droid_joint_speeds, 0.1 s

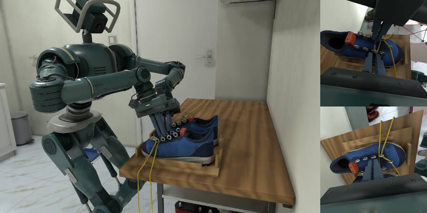R joints 82 51 -83 119 -112 83 152, 462 -181 118, 35 4 -94, -93 -10 -35, 4. L joints 79 19 -93 103 -125 42 3, 459 -122 97, 32 -67 -67, -93 -11 -34, 9. Torso joints 310. Base. Camera 795 -931 435, -39 88 -27, 92 40 -3

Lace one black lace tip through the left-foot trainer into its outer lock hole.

[-0.01, 0.21, 0.14, 0.06, 0.23, -0.17, -0.17, 1.00, 0.17, -0.07, 0.03, 0.08, 0.08, 0.33, 0.12, 0.83, 0.000, 0.000, 0.000, 0.00]
